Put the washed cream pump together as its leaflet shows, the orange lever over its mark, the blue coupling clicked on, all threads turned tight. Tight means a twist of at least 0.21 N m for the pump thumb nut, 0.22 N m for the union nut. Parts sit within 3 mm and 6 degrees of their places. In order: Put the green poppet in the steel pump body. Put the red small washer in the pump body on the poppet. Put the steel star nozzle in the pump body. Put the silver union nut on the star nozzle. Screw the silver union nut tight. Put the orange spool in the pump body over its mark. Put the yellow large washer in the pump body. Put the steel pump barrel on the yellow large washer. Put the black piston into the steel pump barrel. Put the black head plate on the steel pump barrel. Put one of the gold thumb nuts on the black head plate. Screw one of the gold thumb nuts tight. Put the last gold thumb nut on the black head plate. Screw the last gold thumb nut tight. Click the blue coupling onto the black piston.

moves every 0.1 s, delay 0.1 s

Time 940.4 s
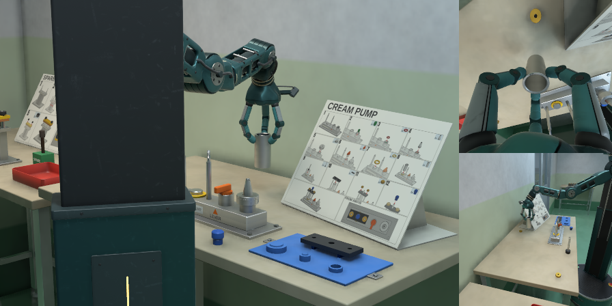C512 R521590729500600500481500402039t500473652i525514652m476514652e483540656

R500478500i483492493m516492493e500478500
R500480500i483492493m516492493e500479500
R500484500i483492493m516492493e499480500
Ri483492493m516492493
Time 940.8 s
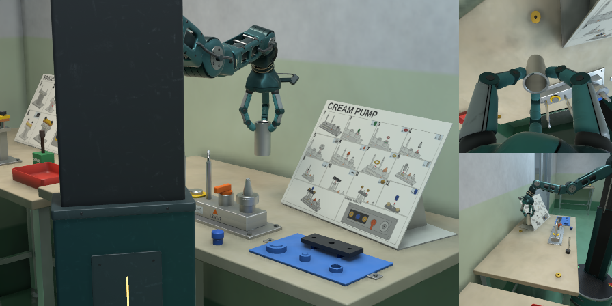C512 R521582729500600500481500402039t500473652i525514652m476514652e483531656

Ri483492493m516493493
Ri483492493m516493493
Ri483492493m516493493
Ri482492493m516493493
Ri482492493m516493493
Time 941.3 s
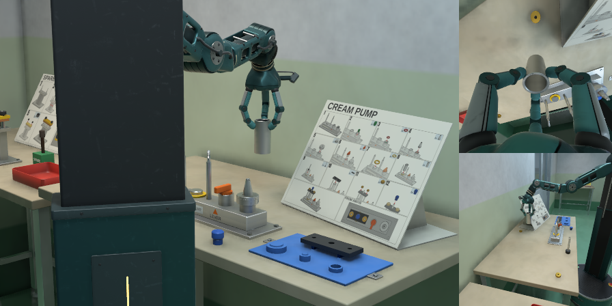C512 R521582729500600500481500402039t500473652i525514652m476514652e482528656

R497497497i482492493m516493493
R493496494i482492492m516493493
R486497488500498499500i482492492m516493493
R480497483500496499500i482492492m516493493
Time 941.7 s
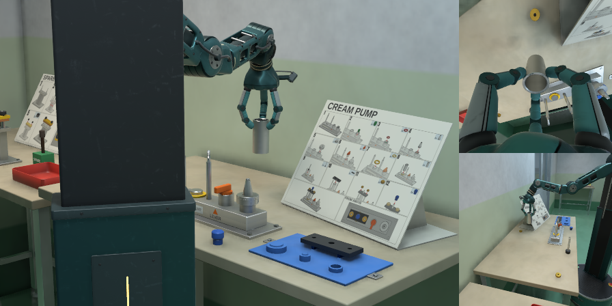C512 R519581728500600500482500402039t500473652i525514652m476514652e481530655

R473498475500495500500i482493492m516493493
R467498470500494501500i482493492m516493493
R464500466500492501500i482493493m516493493
R462500465499490500500i482493493m516493493
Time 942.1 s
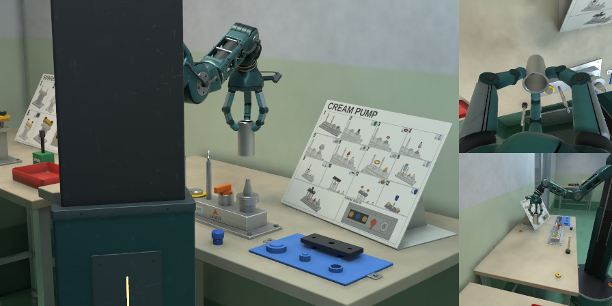C512 R508581717500600501489501401039t500473652i525514652m476514652e475544647

R462500464499489500500i482493493m516493493
R463499465499489500500i482493492m516493493
R464498466499489501500i482493492m517493493
R466497469499489501500i482493492m517494493
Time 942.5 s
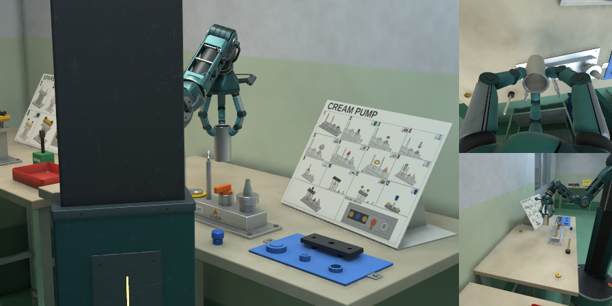C512 R492581702501600501505501400039t500473652i525514652m476514652e466556635

R471498474499490501500i482493492m517494493
R476500478499492501500i482493492m517494493
R481504483499493501500i482493492m517494493
R486506488499494500500i482493492m517494493
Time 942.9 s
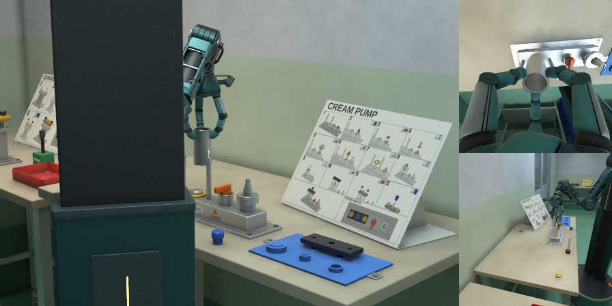C512 R481581691501600501518500402039t500473652i525514652m476514652e460562627

R492506494500496500500i482493492m517494493
R497505497i482493492m517494493
R500503499500499501500i482494492m517494493
Ri482494492m517494493
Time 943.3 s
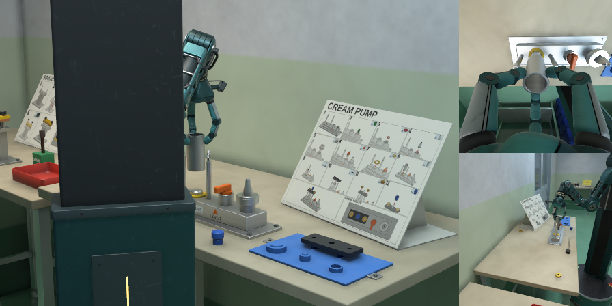C512 R478584689501600501523500403039t500473652i525514652m476514652e457564623

Ri482494492m517494493
Rt500514495i482494493m517494493
Ri482494493m517494493
Ri482494493m517494493
Ri482494492m517494493
Ri482494492m517494493
Ri482494493m517494493
R499502499i482494493m517494493
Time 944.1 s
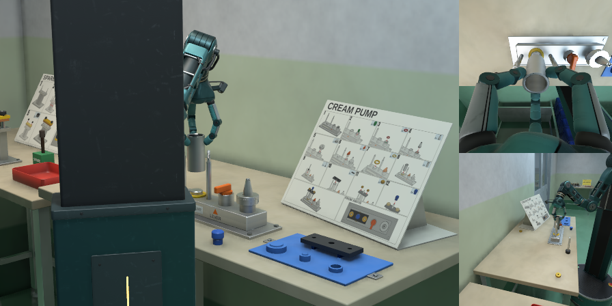C512 R478584689500600500523500403039t500473652i525514652m476514652e457564623

R498506499i482494493m517494493
R498517499499500499500i482494493m517494493
R499525499i481494493m517494493
R500521499500500500500i481494493m517494493
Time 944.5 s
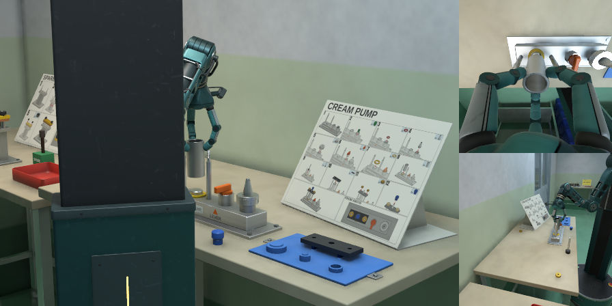C512 R477590689501600499523499403039t500473652i525514652m476514652e456565621

R500510500i481494493m517494493
R500502500i481494492m517494493
Ri481494492m517495493
Ri481494492m517495493
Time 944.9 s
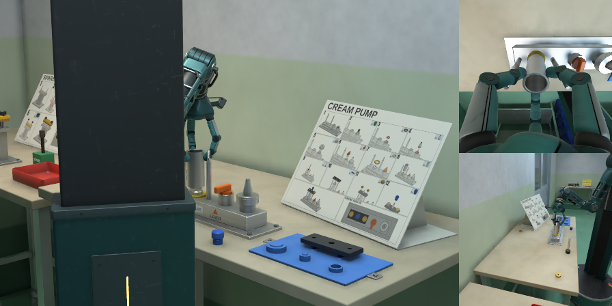C512 R477594689500600500523500403039t500473652i525514652m476514652e455566619

Rt500513495i481494493m517495493
Ri481494493m517495493
Ri481494493m517495493
Ri481494492m517495493
Ri481494492m517495493
R500499500i481494492m517495493
R500501500i481494493m517495493
R500503499i481494493m517495493
R500505498i481494493m518495493
R500505499i481494492m518495493
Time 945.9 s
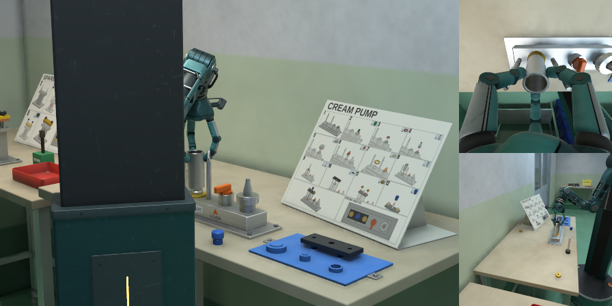C512 R477595689500600500523500403039t500473652i525514652m476514652e455566618

R500504500i481494492m518495493
R500504500i481494492m518495493
R500504499i481494492m518495493
R500504499i481494492m518495493
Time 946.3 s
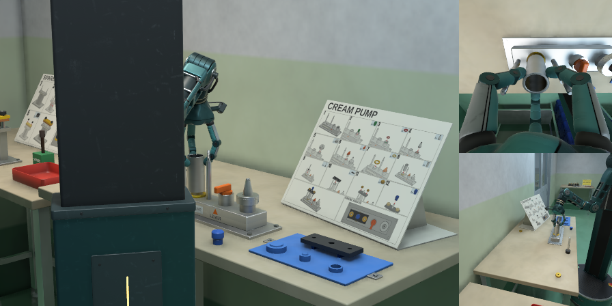C512 R477597689500600500523500403039t500473652i525514652m476514652e454566617

R500502500i481494492m518495493
Ri481494492m518495493
R500499500i481494492m518495493
Ri481494492m518495493
Ri481495492m518495493
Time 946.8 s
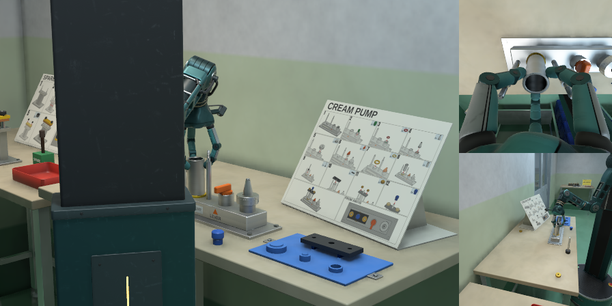C512 R477599689500600500523500403039t500473652i525514652m476514652e454567617

R500500500t500507497i489497496m510497496
R500499500t500501500i499500500m501500500
Rt500499500i501500500m499500500
Rt500499500i501501500m499501500
R500497500t500498500i501501500m499501500
R500493499t500498500i502501500m498501500
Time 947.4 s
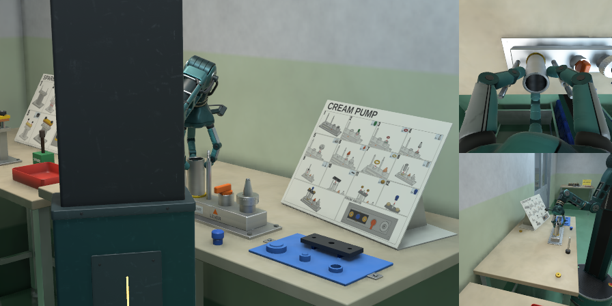C512 R477599689500600500523500403043t500471653i527515653m474515653e454567617

R500486499t500494500i504502500m496503500
R500477500
R499470501i502501500
R496467501500499501500
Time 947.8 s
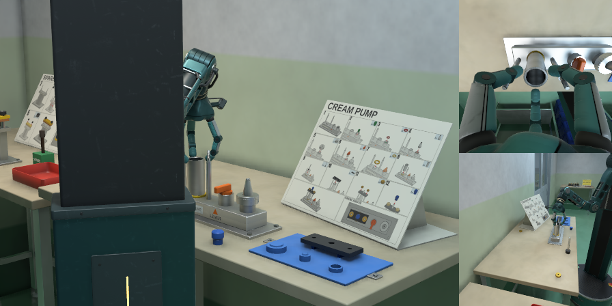C512 R477593688501600500523500403052t500465653i530517653m471517653e455566619

R491469502499497501500
R483476505499496500500
R472485508500495500500
R461495511500493500500
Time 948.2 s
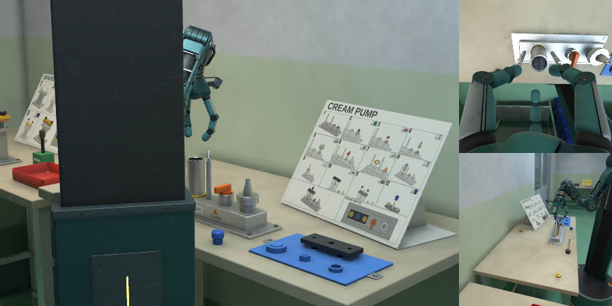C512 R474581690500600500527500404054t500464653i530518653m470517653e457563625

R454504512500491500500
R450511514500489500500
R449514514500488500500
R450515513500488501500
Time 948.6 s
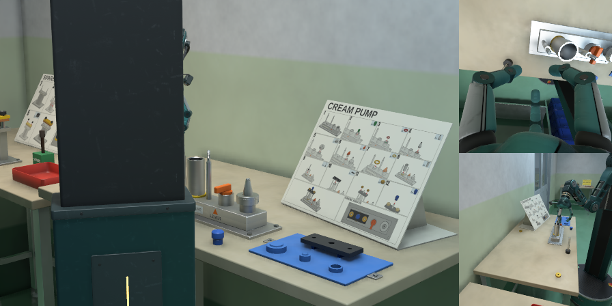C512 R455581695501600500538500408054t500464653i530518653m470517653e450563627

R454514512500488501500
R460512511500489501500
R467511510501490501500
R476511507501492501500
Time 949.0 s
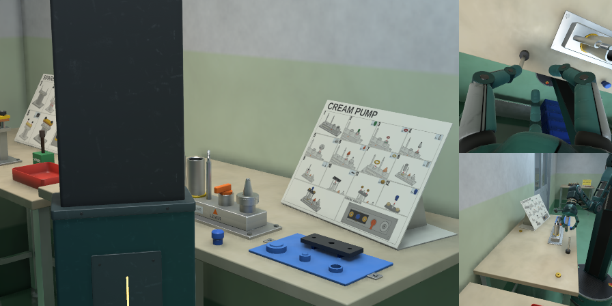C512 R436587700501600499554499416054t500464653i530518653m470517653e444563629

R484511505500494500500
R492509503500496500500
R497506501
R500503500501499501500
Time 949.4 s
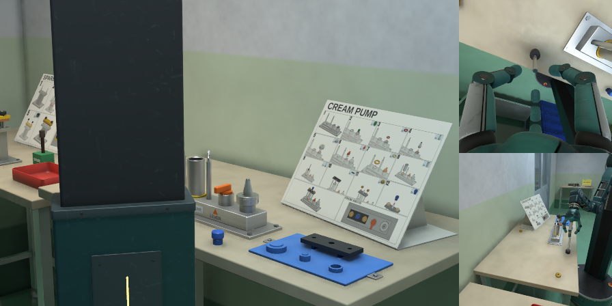C512 R428592702501600499561499421054t500464653i530518653m470517653e441563629

hold
hold
hold
hold
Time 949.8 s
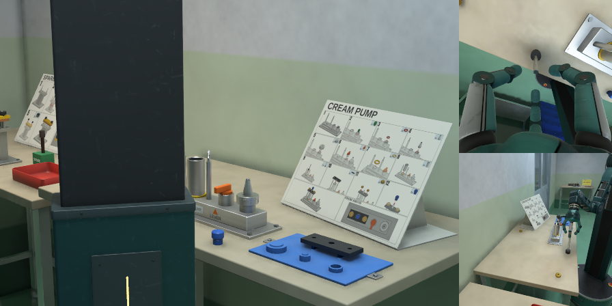C512 R428592702500600500562500422054t500464653i530518653m470517653e441563629

R500507500t500506500i495497500m505497500
R501515500499500499500t500511500i491495500m509495500
R501520500t500504499i495497499m505497499
R500521500500500500500t500502500i498499500m501499500
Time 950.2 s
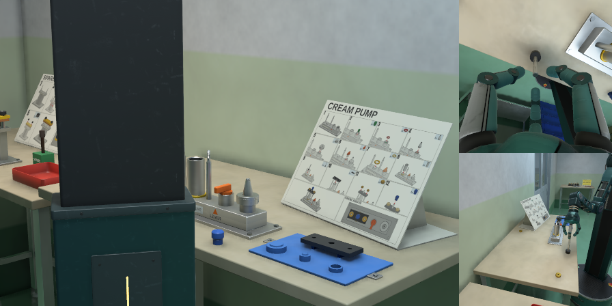C512 R429596702501600499562499422040t500472653i525514653m475514653e441563628

R500521500t500501500i499500500m501500500
R500520500t500507499i493496498m507496498
R500515500t500502500i498499500m502499500
R500509499t500503499i497498499m503498499
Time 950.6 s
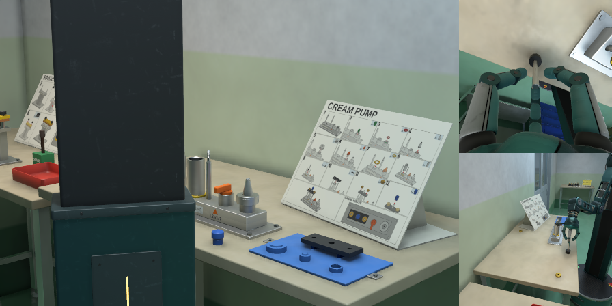C512 R429605702500600499562499422032t500476652i521512652m479512652e442564625

R500503500t500507498i492495497m508495497
R500501500t500502500i498499500m501499500
Rt500498501i503502501m497502501
Ri505503502m495503502
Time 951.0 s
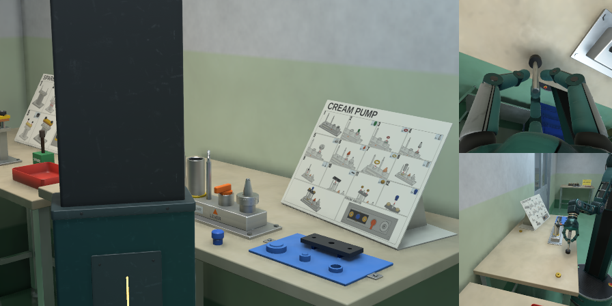C512 R429607702500600500562500422023t500479651i517510651m483510651e442565625

Rt500501500i500500501m500500501
Rt500504500i497498501m503498501
hold
Rt500504500i496498500m504498500
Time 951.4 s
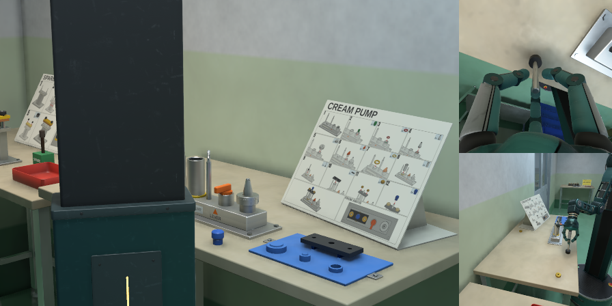C512 R429607702500600500562500422025t500480652i518511653m482511652e442565625

Rt500504501i495497500m505497500
Rt500504501i495497500
Rt500505500i495497500m504497500
Rt500506500i495497500m505497500
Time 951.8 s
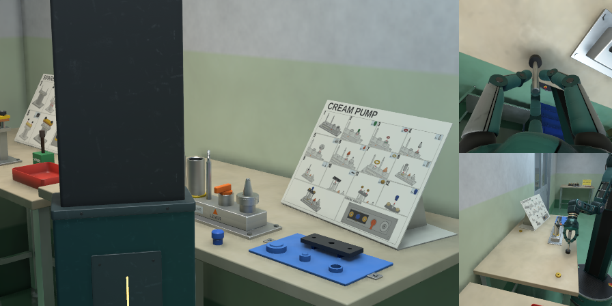C512 R429606702500600500562500422014t500484653i513508653m486508653e442565625

Rt500506500i495497500m505497500
Rt500501499i498499499m501499499
Rt500505496i492496495m507496495
Rt500510494i486492491m513493492
Rt500514493i483490489m517490490
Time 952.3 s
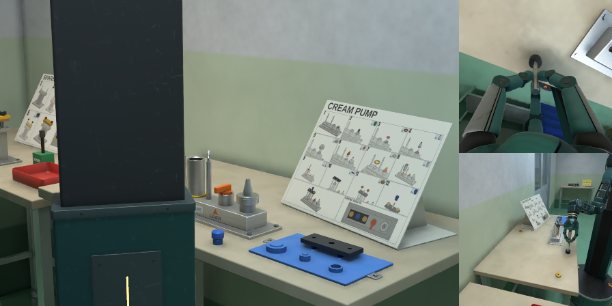C512 R429607702500600500562500422008t500487653i510506653m489506653e442565625

R501496500m516491490
R502491501500501500500i484491490
R509486502500503500500
R517483504500505500500
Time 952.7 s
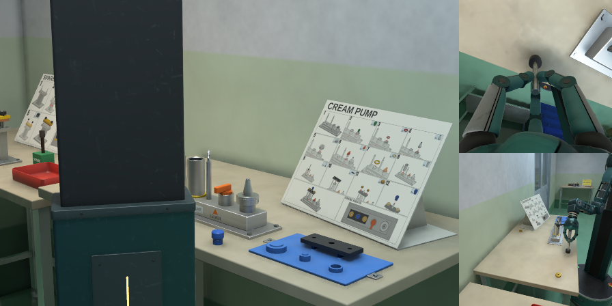C512 R429605702500600500562500421006t500489652i510506652m490506652e442565625

R526478506500508500500
R533474508500510500500
R539472509500511500500
R542471509500511500500
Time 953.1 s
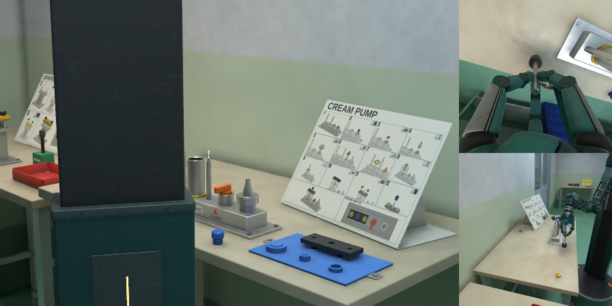C512 R439596705500600500553500415006t500489652i510506652m490506652e445563629

R544470508500510500500
R544471507500509499500
R544471504499509499500
R544470500499509500500
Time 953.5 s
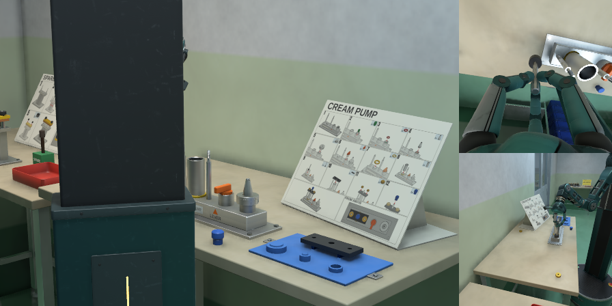C512 R457584708500600500540500408006t500489652i510506652m490506652e452559636

R540471493500507500500
R535473487500506499500
R526477480500505499500
R517481475500504500500
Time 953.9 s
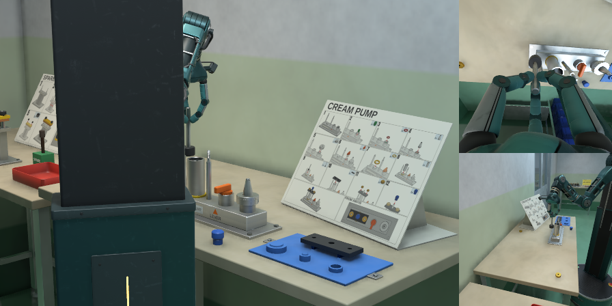C512 R474572706500600500529500404006t500489652i510506652m490506652e460555640

R508488470499503500500
R502493469499502500500
R498500474499502500500
R496505481
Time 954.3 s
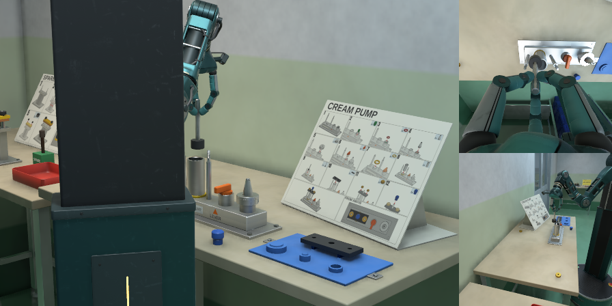C512 R479567694500600500525500403006t500489652i510506652m490506652e463557636

R497507489
R498507496
hold
R500501500
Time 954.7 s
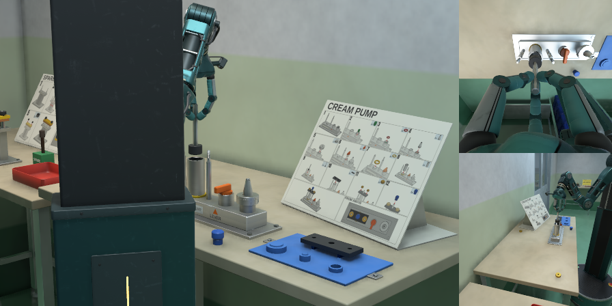C512 R478569689500600499524499403006t500489652i510506652m490506652e462559631

hold
hold
hold
R500500500
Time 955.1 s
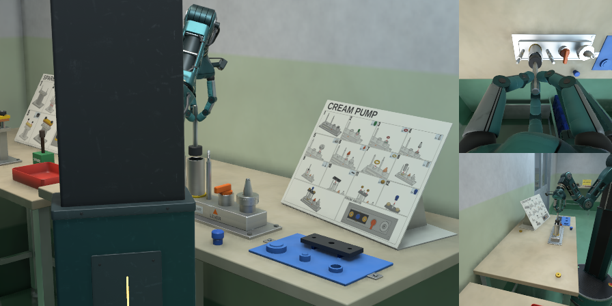C512 R478569689500600499524499403006t500489652i510506652m490506652e462560631

R501502500501500500500
R502504499
R501505499
R500505499
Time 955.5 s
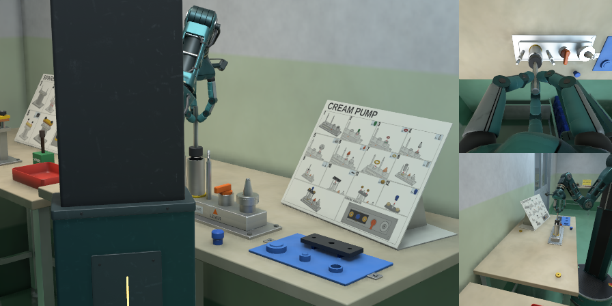C512 R478570689500600500524500403006t500489652i510506652m490506652e461560630

R499505500
R500506500
R500506500
R500505500
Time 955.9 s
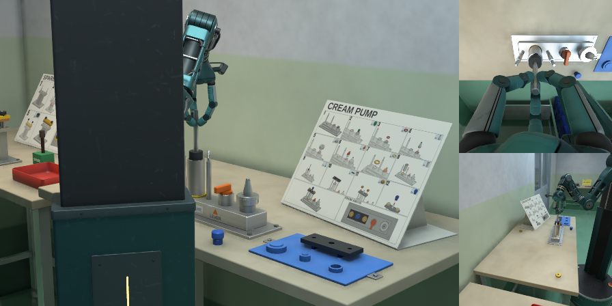C512 R478573689500600500524500403006t500489652i510506652m490506652e461561629

R500505500
R500504500
hold
hold
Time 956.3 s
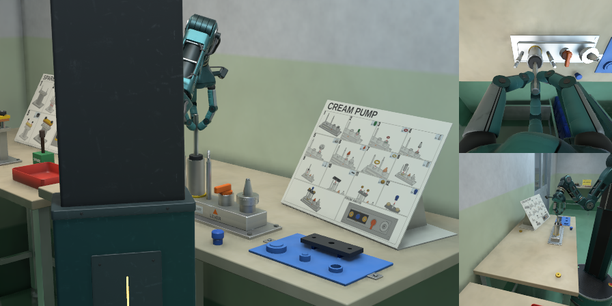C512 R478575689500600500524500403006t500489652i510506652m490506652e460562628

R500510500
R500520500
R500525500
R500524500
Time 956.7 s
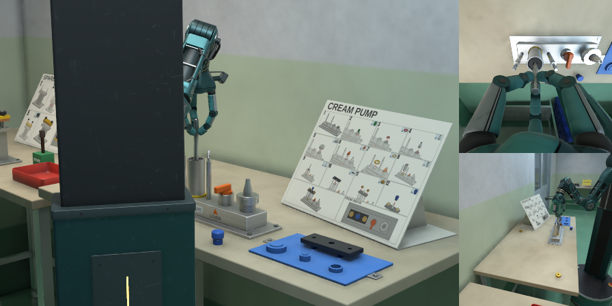C512 R478579689500600500524500403006t500489652i510506652m490506652e459563625

R500525500
R500523500
R500516499
R500508500
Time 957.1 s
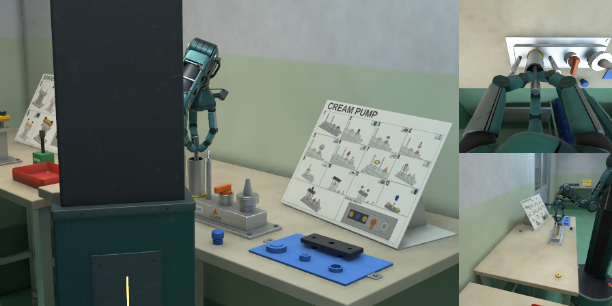C512 R478590689500600500524500403006t500489652i510506652m490506652e457565621

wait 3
Rt500506497i492495496m508495496
Rt500499500i499500500m501500500
Ri501500500m499500500
R500498500t500499500i501501500m499501500
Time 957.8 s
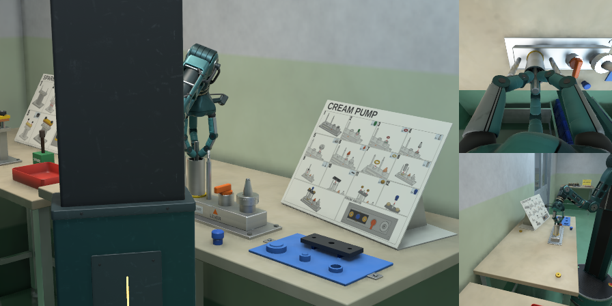C512 R478592689500600500524500403008t500487652i510506653m489506653e456565620

R500495500t500499499i502501499m498501499
R500490500t500498499i502501499m498501499
R500482499t500492500i508504500m493504500
R500476499t500487500i512507500m489506500
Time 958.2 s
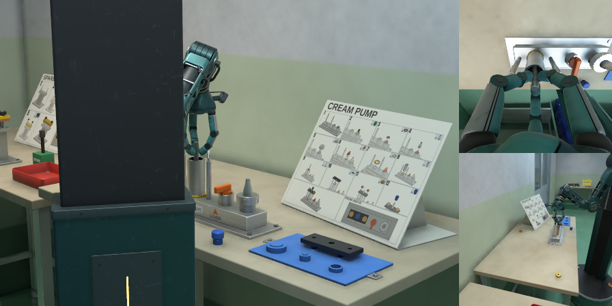C512 R478590689500600500524500403013t500485652i512507652m487508652e456565620

R504475496t500483500i515509500m485508500
R509480492500501500500t500483500i516509500m484509500
R517487484t500483500i516509500m484509500
R525494477500501500500t500484500i515509500m485509500
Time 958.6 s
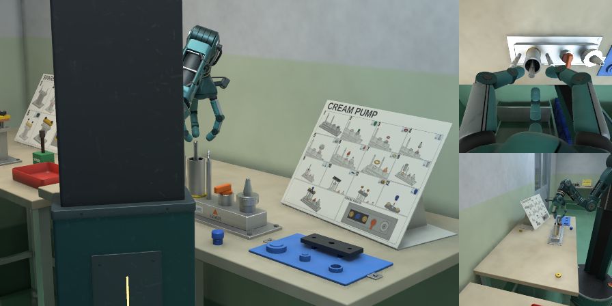C512 R480580687500600501523501403048t500467652i527516652m472516652e459563624

R532503470499501500500
R537509466499502500500
R538513464
R538516464500501500500
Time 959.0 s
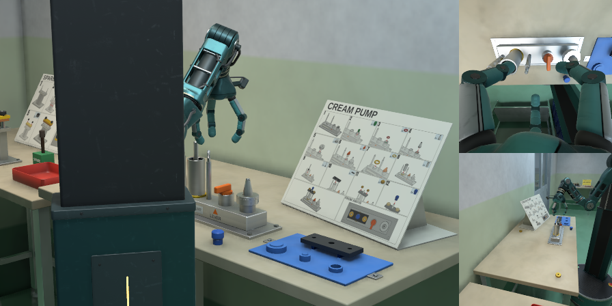C512 R493581675500600500521500402080t500451652i542524652m458524652e463564618

R538517465
R538518465
R538519465
R537519465499501499500
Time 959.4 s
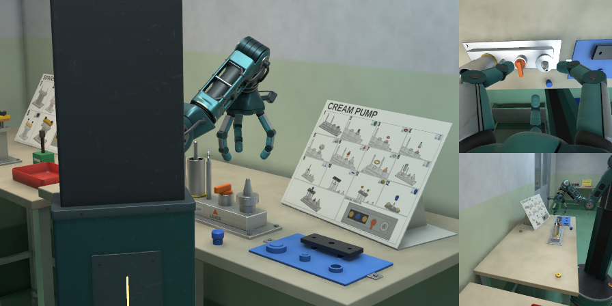C512 R509588660500600501521501402081t500451652i542524652m458525652e467565611

R537518465
R537518464
R538518464500499500500
R537518464
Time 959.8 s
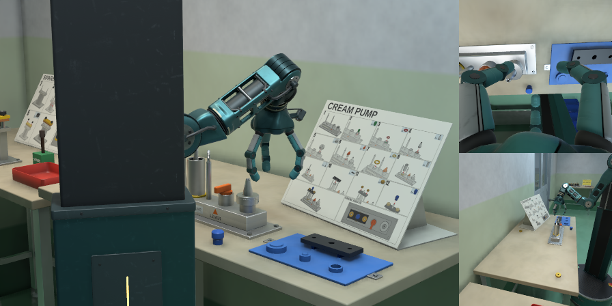C512 R525596645500600500520500402081t500451652i542524652m457525652e472565605

R537518464
R536518465
R535518466500499499500
R532518468500498499500
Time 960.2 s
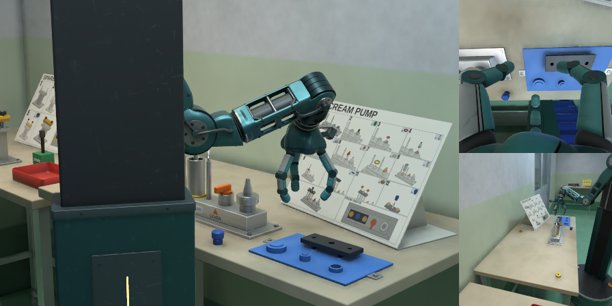C512 R540603630499600501521501402081t500451652i542524652m457525652e481561601

R527518472
R522518477499499499500
R516517484
R510516490
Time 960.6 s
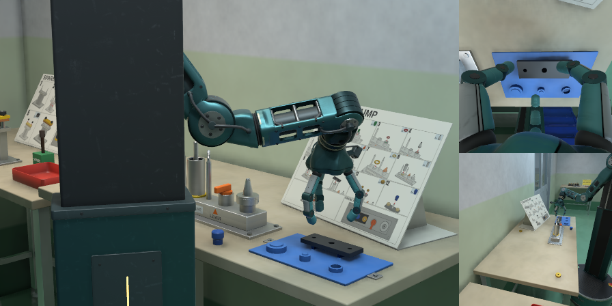C512 R552611618500600501523501403081t500451652i542524652m457525652e490556596

R504513495500499500500
R502508498
R500504500
hold
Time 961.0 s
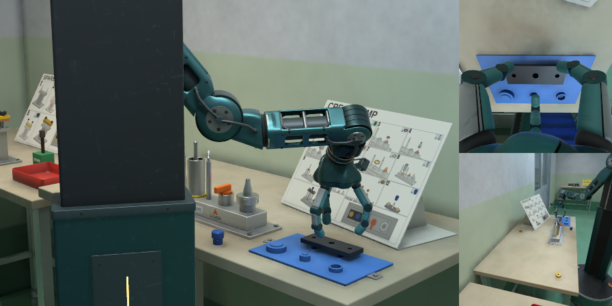C512 R555617615500600501524501403081t500451652i542524652m457525652e494554595

hold
hold
hold
R500508500
R500515500499501500500
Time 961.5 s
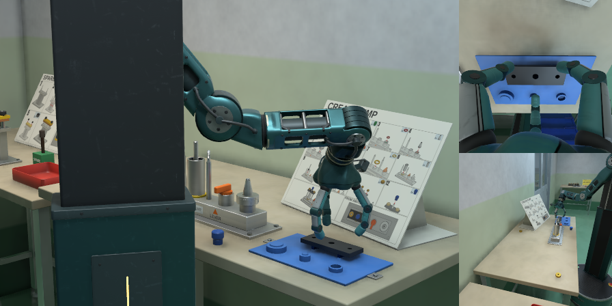C512 R555617615500600501524501403081t500451652i542524652m457525652e494554595

R499516500
R500513500
R500510500
R500506500
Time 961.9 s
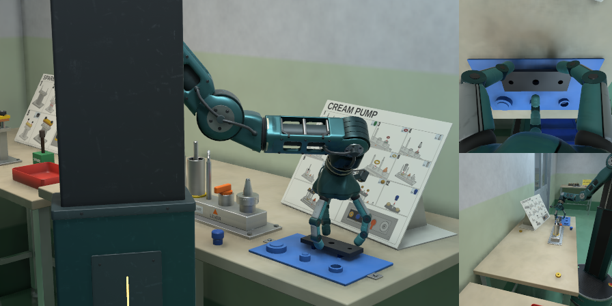C512 R555623615500600500523500403081t500451652i542524652m457525652e494553596

R500503500
hold
hold
Rt500503500i498499500m502499500
Rt500508500i493496500m507496500
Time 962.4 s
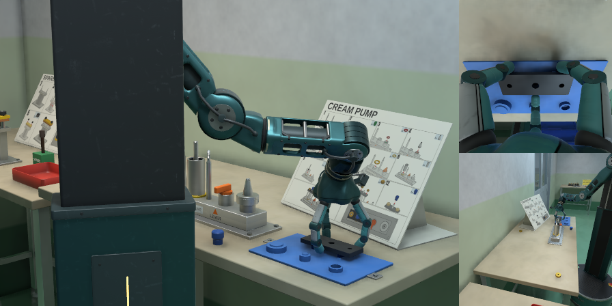C512 R555625615500600500523500403081t500451652i542524652m458525652e495553596

Rt500512500i490494500m510494500
Rt500503500i495497500m505497500
Rt500501500i499500500m500500501
Ri499500500m501500500
Rt500506499i493496498m507496498
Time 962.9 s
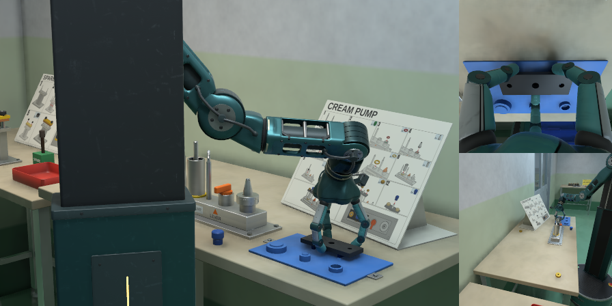C512 R555625615500600500523500403067t500459652i536521652m463521653e495553596

Rt500511498i487492497m514492497
R500499500t500513497i484491495m517490495
R500495500
R499490501
